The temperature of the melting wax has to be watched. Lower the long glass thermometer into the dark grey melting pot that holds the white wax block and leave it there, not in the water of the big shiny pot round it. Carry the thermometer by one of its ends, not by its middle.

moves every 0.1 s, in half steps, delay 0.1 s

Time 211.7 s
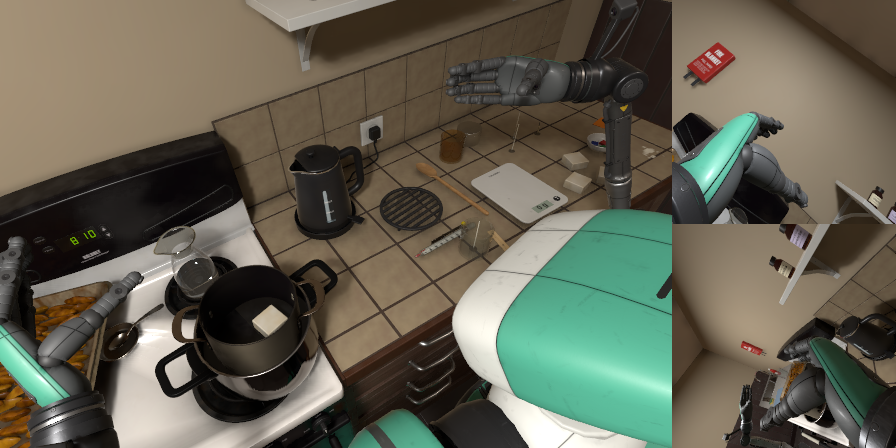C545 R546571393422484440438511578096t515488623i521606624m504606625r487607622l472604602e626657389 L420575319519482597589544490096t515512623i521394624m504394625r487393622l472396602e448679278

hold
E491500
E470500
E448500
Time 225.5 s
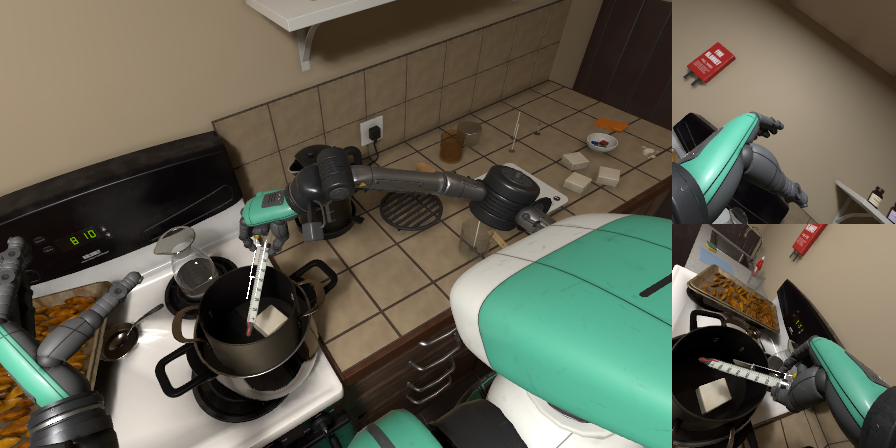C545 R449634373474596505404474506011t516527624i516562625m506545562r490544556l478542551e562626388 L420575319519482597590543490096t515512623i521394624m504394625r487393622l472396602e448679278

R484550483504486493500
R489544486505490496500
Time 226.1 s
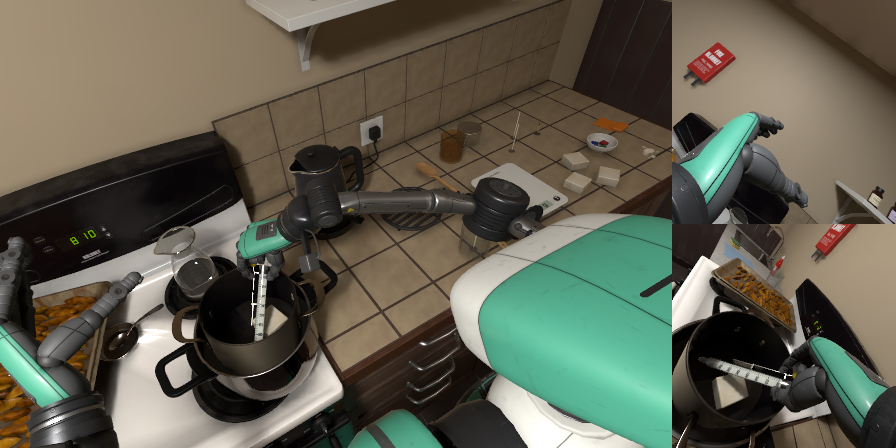C545 R446647369478597506402478497011t516528625i516562625m506545562r490544556l478542551e558631386 L420575319519482597590543490096t515512623i521394624m504394625r487393622l472396602e448679278

R498514495e502492501
R499508497e502496501
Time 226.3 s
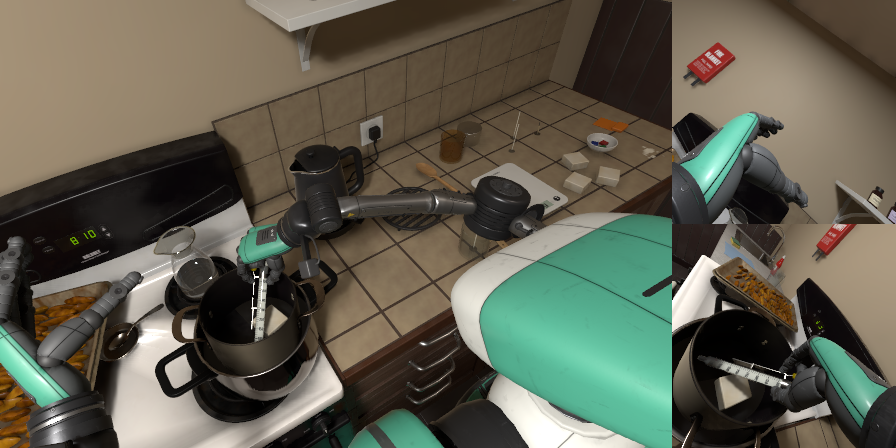C545 R445650368478597506402478497011t516528625i516562625m506545562r490544556l478542551e559630386 L420575319519482597589544490096t515512623i521394624m504394625r487393622l472396602e448679278

hold
hold
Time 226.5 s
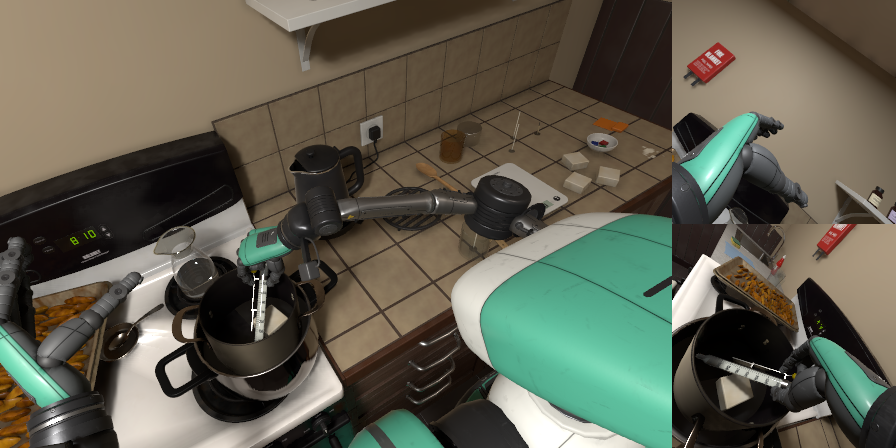C545 R445650368478597506402478497011t516528625i516562625m506545562r490544556l478542551e559630386 L420575319519482597590544490096t515512623i521394624m504394625r487393622l472396602e448679278

R502504501494498499500
R500508500491498500500
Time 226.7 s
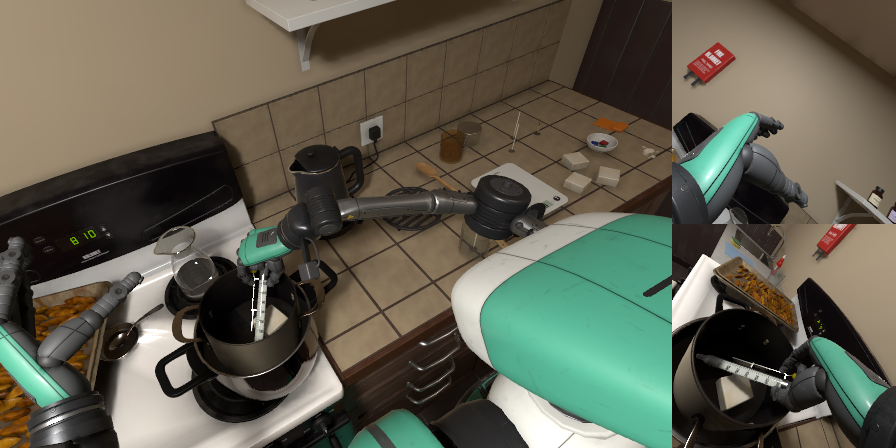C545 R445650368478597506402478497011t516528625i516562625m506545562r490544556l478542551e559630386 L420575319519482597590544490096t515512623i521394624m504394625r487393622l472396602e448679278

R499506502493500501500
R500502500
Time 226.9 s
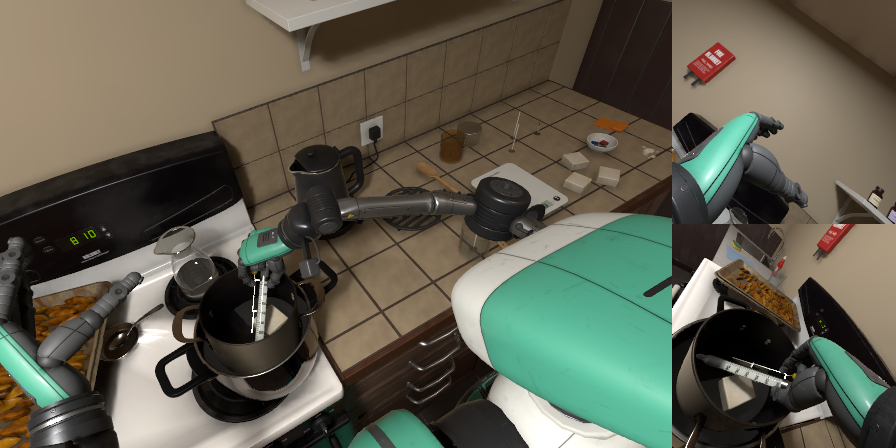C545 R445651368478598502402478497011t516528625i516562625m506545562r490544556l478542551e559631386 L420575319519482597590543490096t515512623i521394624m504394625r487393622l472396602e448679278

hold
hold
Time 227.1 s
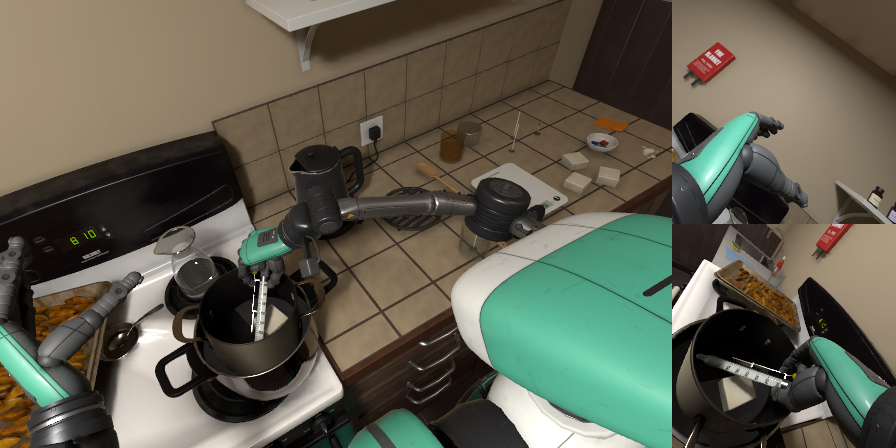C545 R445652368478597502403478498011t516528625i516562625m506545562r490544556l478542551e559631386 L420575319519482597590543490096t515512623i521394624m504394625r487393622l472396602e448679278

hold
hold
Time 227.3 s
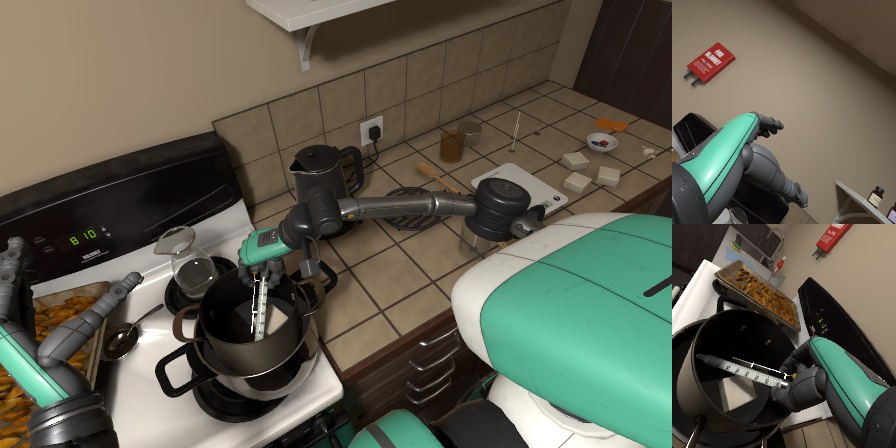C545 R445652368478597502403478497011t516528625i516562625m506545562r490544556l478542551e559631386 L420575319519482597590543490096t515512623i521394624m504394625r487393622l472396602e448679278

Rt501510498i501491498
Rt501500500i500499500
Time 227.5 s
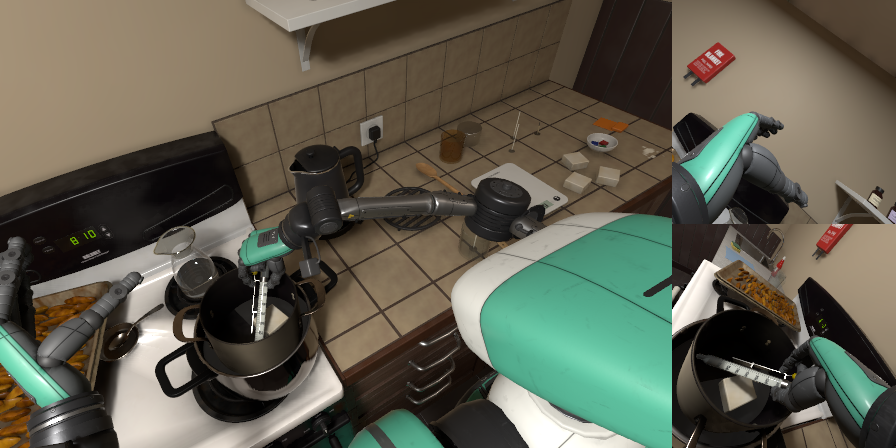C545 R445652368478597502403478497011t516527625i516562625m506545562r490544556l478542551e559631386 L420575319519482597590543490096t515512623i521394624m504394625r487393622l472396602e448679278

Rt500499500i500501500
Rt500498500i500501500
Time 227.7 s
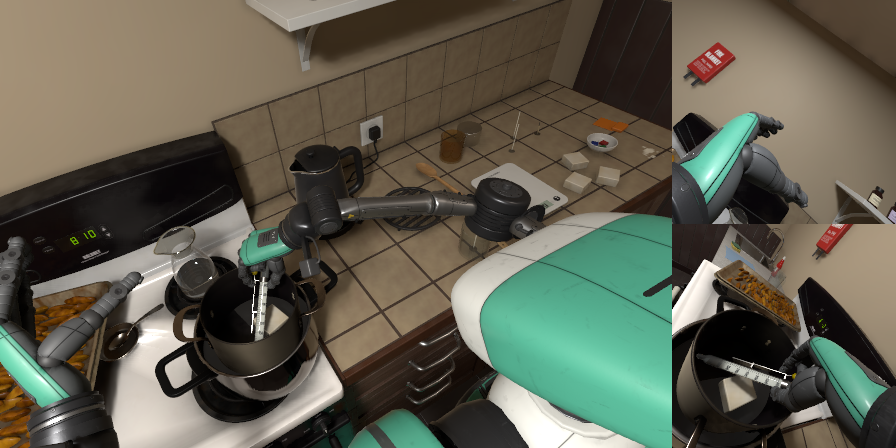C545 R445652368478597502403478497013t516526625i516564626m506545562r490544556l478542551e559631386 L420575319519482597590543490096t515512623i521394624m504394625r487393622l472396602e448679278

Rt500498500i500502500
Rt500498500i500503500
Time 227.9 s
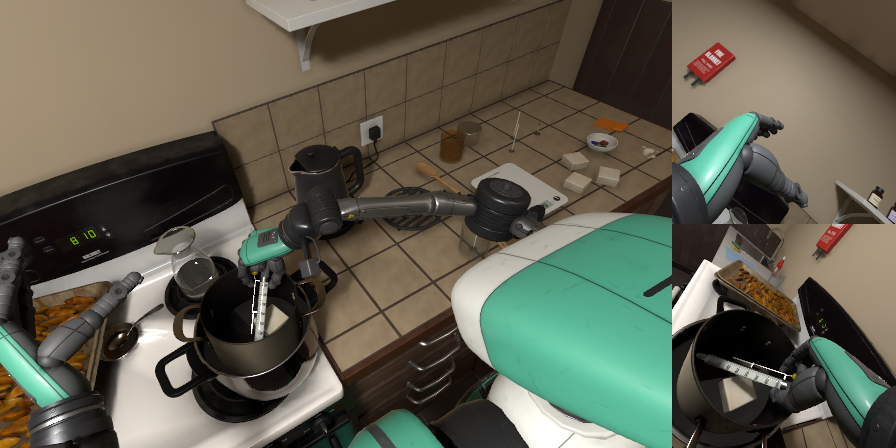C545 R445652368478597502403478497015t516525625i516564626m506545562r490544556l478542551e559631386 L420575319519482597590543490096t515512623i521394624m504394625r487393622l472396602e448679278

Rt500493500i500509500m500499504r500498503l500498503
Rt499495500m500499506r500499503l500499503
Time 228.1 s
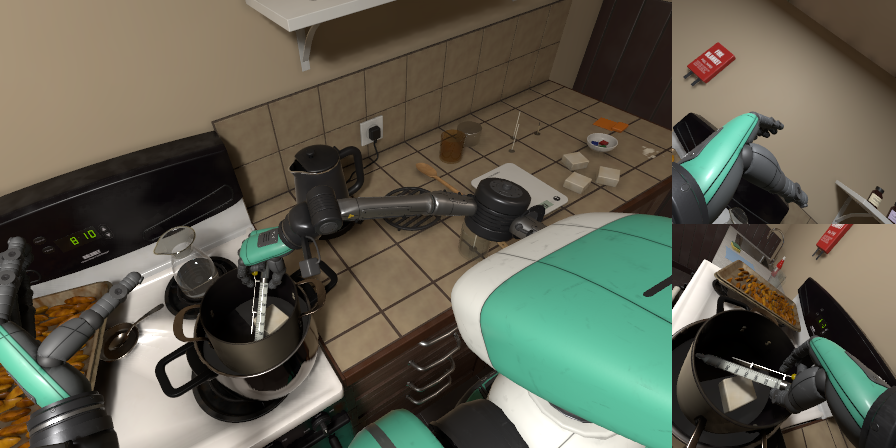C545 R445652368478597502403478497016t516524625i516566626m506545563r490544556l478542551e559631386 L420575319519482597590543490096t515512623i521394624m504394625r487393622l472396602e448679278

Rt499497500m500500507r500498506l501498506
Rm500500506r500499503l500499503
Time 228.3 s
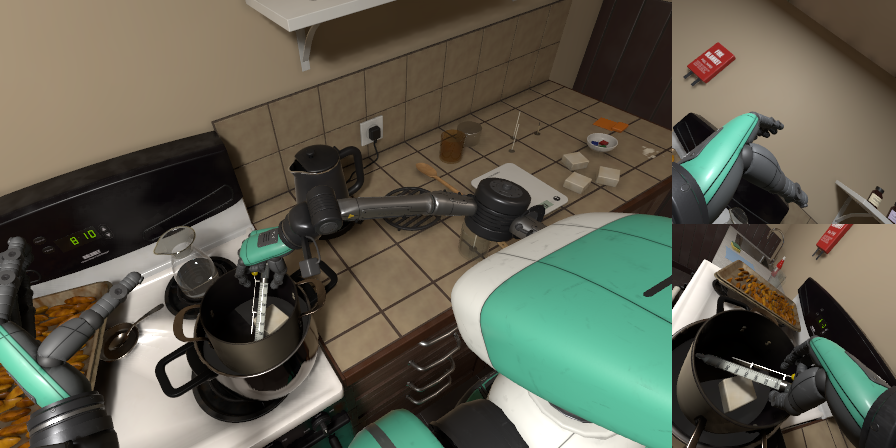C545 R445651368478597502403478497023t516520625i516573626m506544567r490542559l478541553e559631386 L420575319519482597590543490096t515512623i521394624m504394625r487393622l472396602e448679278

Rm500500506r500497504
Rr500498504l500500502
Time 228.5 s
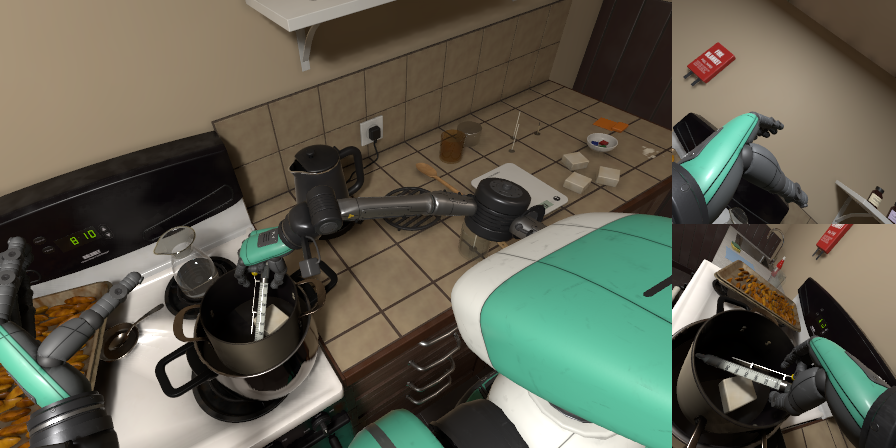C545 R445651368478597502403478497024t515520625i516574626m506544571r490541561l478540556e559631386 L420575319519482597590543490096t515512623i521394624m504394625r487393622l472396602e448679278

R503490499
R503476499
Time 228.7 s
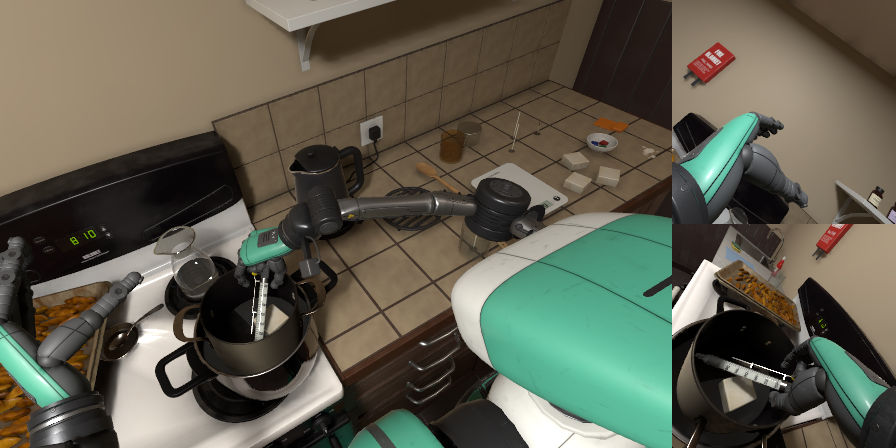C545 R445651368478597502403478497024t515520625i516574626m506544574r490539564l478540557e559631386 L420575319519482597590543490096t515512623i521394624m504394625r487393622l472396602e448679278

R507456499r500501501l500500502
R513440497r500501501
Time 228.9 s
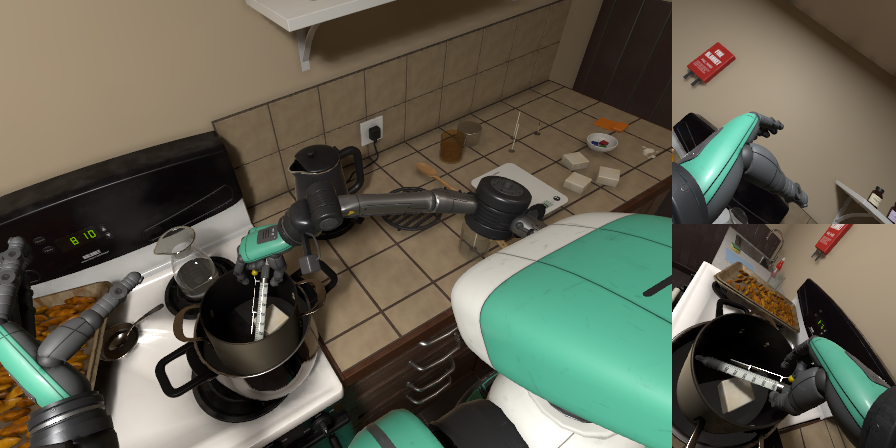C545 R446648368478597501403478498024t515520625i516574626m506544574r490539565l478540558e559630386 L420575319519482597590543490096t515512623i521394624m504394625r487393622l472396602e448679278

R525428495
R540420491l501499501
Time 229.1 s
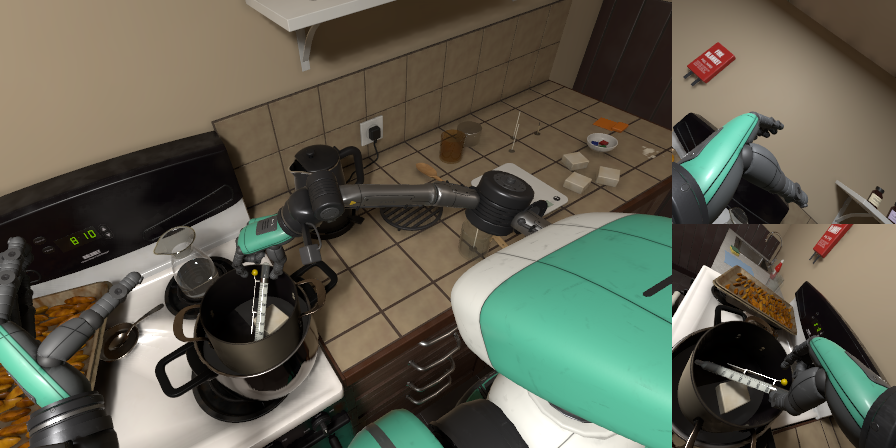C545 R447642367478597502403478498024t515520625i516574626m506544574r490540566l478540559e559627386 L420575319519482597590543490096t515512623i521394624m504394625r487393622l472396602e448679278

R556426488
R564436485
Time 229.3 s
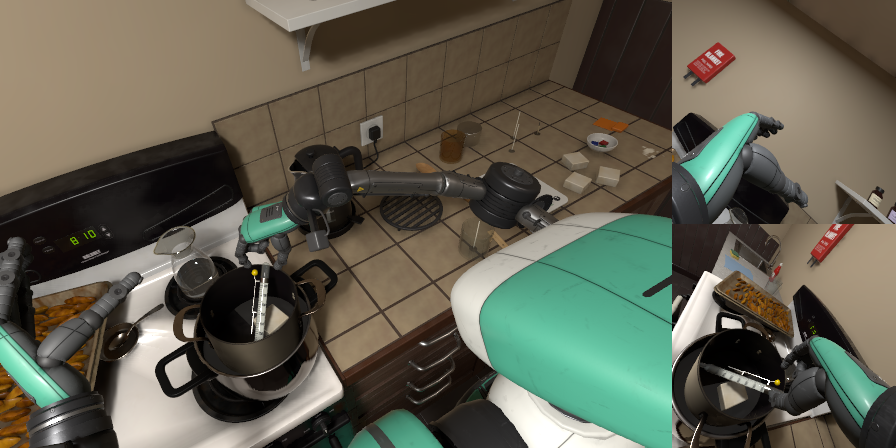C545 R452633366477597502403477498024t515520625i516574626m506544574r490540566l478539559e561623387 L420575319519482597590543490096t515512623i521394624m504394625r487393622l472396602e448679278

R559450485
R549462487
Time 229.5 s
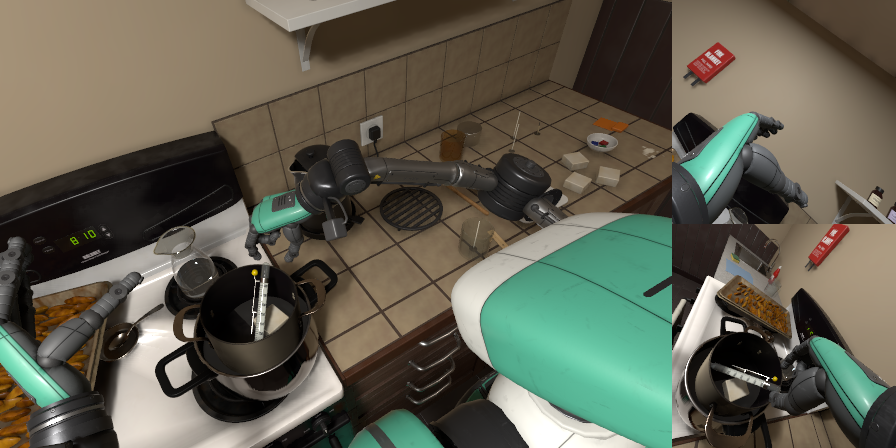C545 R459627365477597502403477498024t515520625i516574626m506544574r490540566l479539560e565621389 L421575319519482596589544490096t515512623i521394624m504394625r487393622l472396602e448679278

R534476490
R515490497
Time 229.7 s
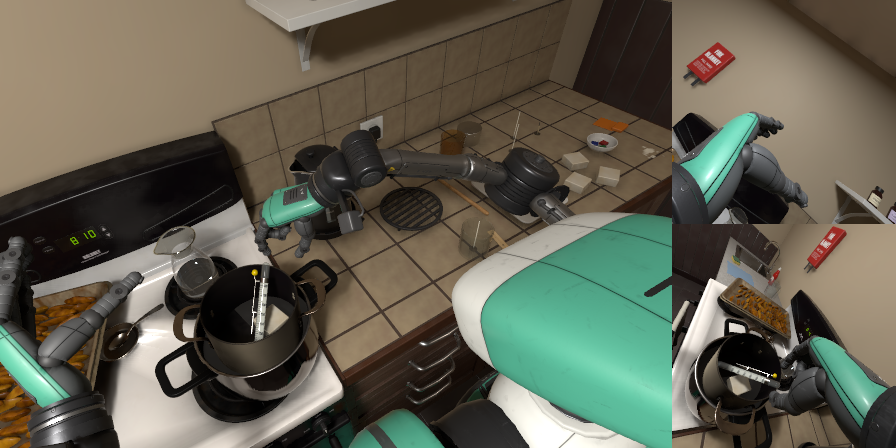C545 R463623363477597502403477498024t515520625i516574626m506544574r490540566l479539560e568619390 L421575319519482597589544490096t515512623i521394624m504394625r487393622l472396602e448679278

hold
hold
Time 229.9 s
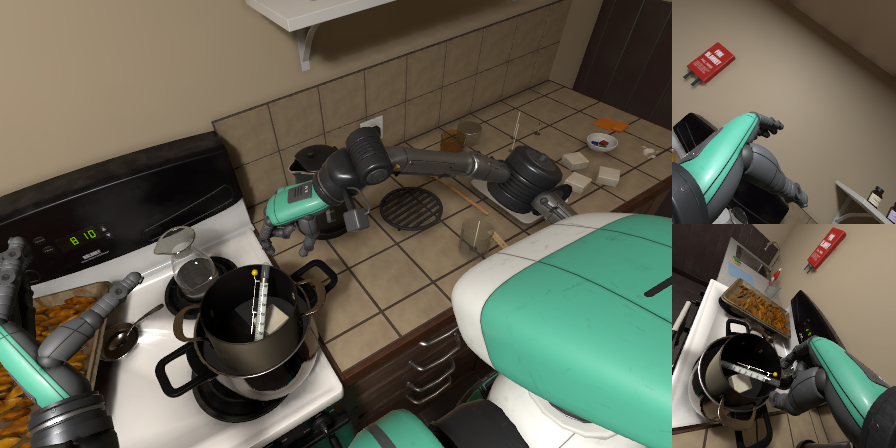C545 R464623363477597502403478498024t515520625i516574626m506544574r490540566l479539560e570618391 L421575319519482597589544490096t515512623i521394624m504394625r487393622l472396602e448679278

hold
hold
